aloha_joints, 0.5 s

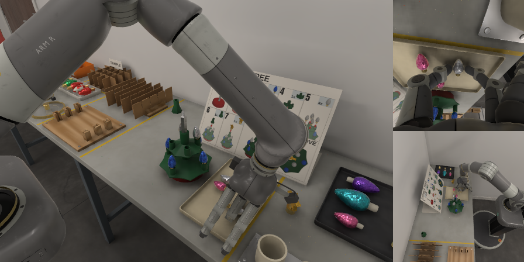R joints 0 53 -44 101 32 75 79, 512 -227 29, -5 27 -96, -99 -17 0, 29, tips 0 -27 176, 30 124 157, 0 25 178, -30 124 157. Torso joints 744. Base. Camera 127 -452 571, 60 57 -56, 68 -73 -2
[0.006, 0.919, -0.768, 1.764, 0.550, 1.301, 1.380, 0.19, 0.000, -0.027, 0.176, 0.030, 0.124, 0.157, 0.000, 0.025, 0.178, -0.030, 0.124, 0.157, 0.744, 0.000, 0.000, 0.000]

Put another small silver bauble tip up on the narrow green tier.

[0.005, 0.921, -0.768, 1.763, 0.550, 1.300, 1.381, 0.05, 0.000, -0.021, 0.175, 0.030, 0.120, 0.161, 0.000, 0.015, 0.176, -0.030, 0.120, 0.161, 0.744, 0.000, 0.000, 0.000]
